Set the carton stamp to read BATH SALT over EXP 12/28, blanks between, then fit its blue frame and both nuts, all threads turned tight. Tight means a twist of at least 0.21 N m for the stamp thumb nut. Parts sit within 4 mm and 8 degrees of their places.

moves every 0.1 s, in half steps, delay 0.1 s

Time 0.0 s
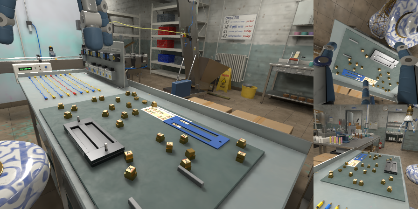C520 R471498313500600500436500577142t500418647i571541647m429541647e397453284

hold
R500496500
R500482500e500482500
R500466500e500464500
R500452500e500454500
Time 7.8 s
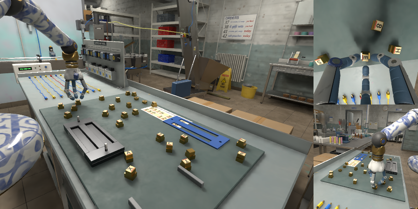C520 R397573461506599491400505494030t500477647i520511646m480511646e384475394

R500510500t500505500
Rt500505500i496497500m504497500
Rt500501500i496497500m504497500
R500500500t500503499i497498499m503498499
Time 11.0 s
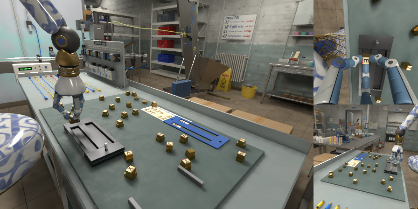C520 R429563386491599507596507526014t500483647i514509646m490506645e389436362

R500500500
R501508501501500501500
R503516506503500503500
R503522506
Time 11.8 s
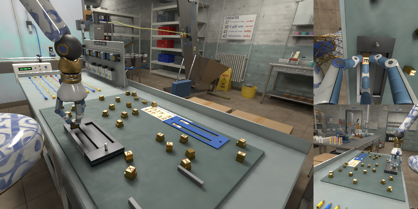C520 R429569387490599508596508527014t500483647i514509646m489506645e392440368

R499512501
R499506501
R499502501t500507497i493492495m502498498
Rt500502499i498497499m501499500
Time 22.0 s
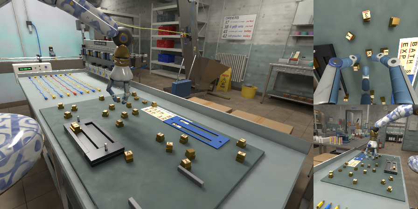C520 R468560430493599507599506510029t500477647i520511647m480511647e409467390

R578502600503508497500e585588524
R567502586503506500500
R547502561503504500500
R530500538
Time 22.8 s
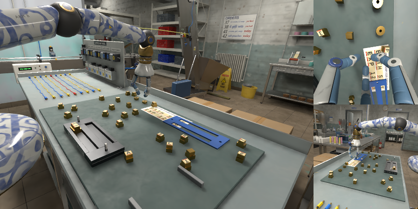C520 R485560453494600508600505504029t500477647i520511647m480511647e429486393

hold
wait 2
R499500499
hold
hold
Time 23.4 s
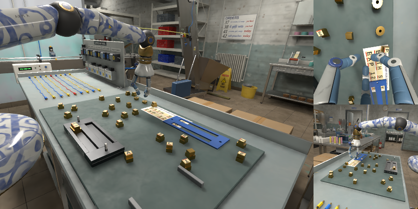C520 R485560452495599509600505504029t500477647i520511647m480511647e429486393

hold
B503500500
B510500500
B519500500
B528500500
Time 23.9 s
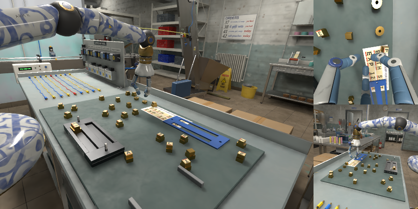C520 R487560454495599509600505504029t500477647i520511647m480511647e432486395

B532500500
B532500500
B527500500
B519500500
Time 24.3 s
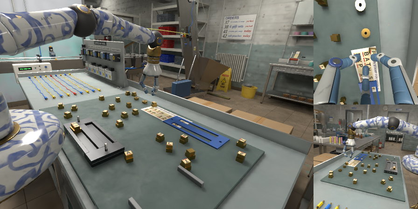C520 R496560461495599509600505504029t500477647i520511647m480511647e439486402

B509500500
R499498499
hold
hold
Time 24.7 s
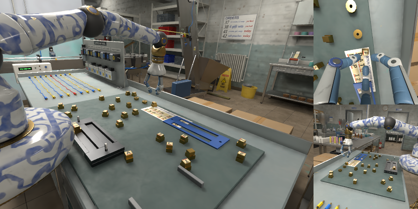C520 R499560464495599509600505504029t500477647i520511647m480511647e443486405

hold
hold
R500506500
R501514499
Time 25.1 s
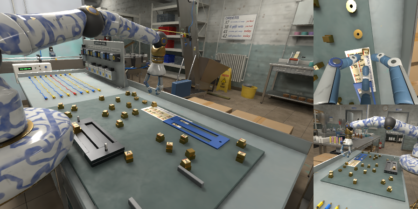C520 R500560465495599509600505504029t500477647i520511647m480511647e443486405

R501528496
R501538496
R500548497
R501550499
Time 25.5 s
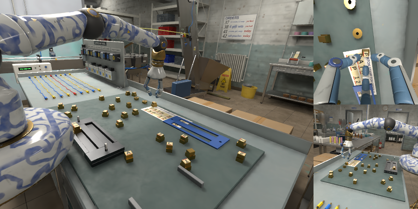C520 R500567464494599509600505504029t500477647i520511647m480511647e444489406

R501544499
R501532499t500503500i497499500m503498500
R500520500t500505500i495498500m505497500
R500510500t500505500i495497500
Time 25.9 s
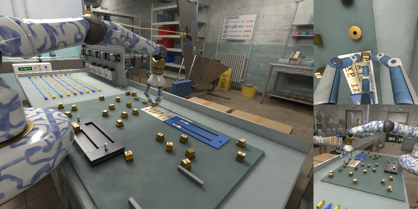C520 R500575464494599509600505504027t500479647i519511647m481511647e444493406

Rt500505500i495497500m505497500
Rt500502499i497498499m503498499
Rt500505497i493496496m507496496
Rt500508496i490493494m509495494
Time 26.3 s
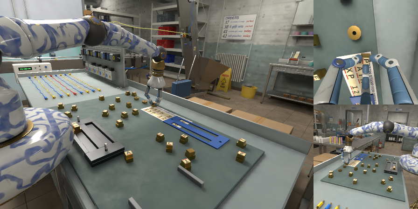C520 R500576464494599509600505504018t500482647i515509647m487507647e444493406

R500498500t500508496
R500484500t500506497i493494496m505498497
R499464499t500505498i495495497m502499499
R491436495
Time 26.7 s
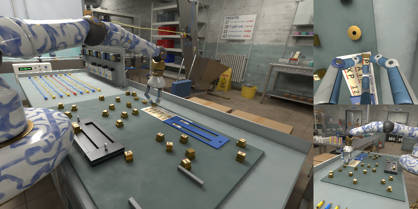C520 R500575464495599509600505504015t500483646i514509646m489506644e444493406

R477416489m503498499e467442499
R454422478500498500500t500507497i493494496m505497498e439428500
R430444469500496500500i492493495m506497497e419422497
R407470458499494501500t500508497i492492495e404422491
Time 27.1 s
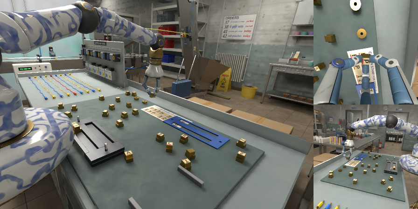C520 R494559461495599509600505505015t500483646i514509646m489506645e432477405

R393488450499492501500e398426485
R387498447497492500500
R386500449497494500500
R386500449497494500500
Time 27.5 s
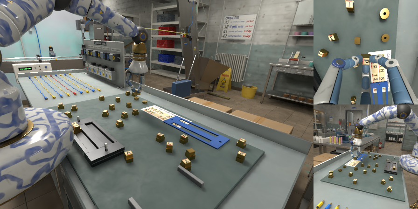C520 R475557452494599509599505510015t500483646i514509646m489506645e416465402

R384500447499494501500e417448456
R386500446499492501500
R386500449497492500500
R386500449497494500500
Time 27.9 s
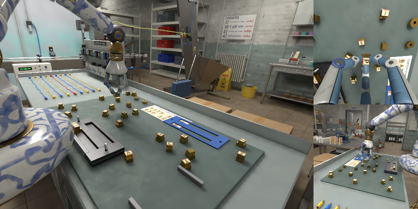C520 R448557440494599509599505515014t500483646i514509646m489506645e396451390

R386500449499494501500e438462438
R387500447499494501500e441466435
R390500450499492501500e448468433
R397500454
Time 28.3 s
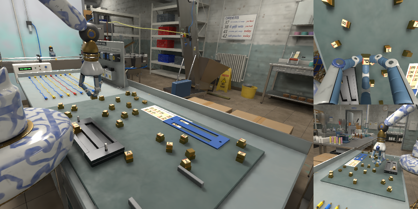C520 R425557429494599509598504519014t500483646i514509646m489506645e384443376

R413500461499494501500
R439500472
R461498482
R483498492t500508496i493491495
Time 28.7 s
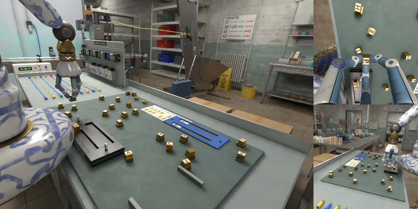C520 R410557422493599508597505523014t500483646i514509646m489506645e380439368

hold
R500500500
hold
hold
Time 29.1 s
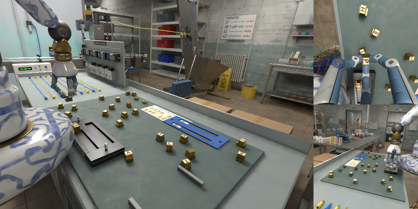C520 R407557421493599508597505523014t500483646i514509646m489506645e379439366

B499494500
B498484500
B497473500
B496463500
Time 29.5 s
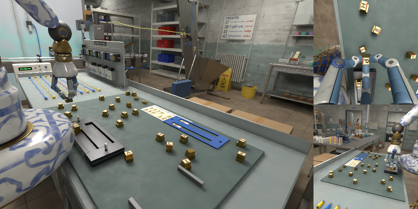C520 R411557416493599508597505523014t500483646i515509646m489506645e382439362

B495455501
B494448501
B494445501
Ri492491495m504497498 B494446500
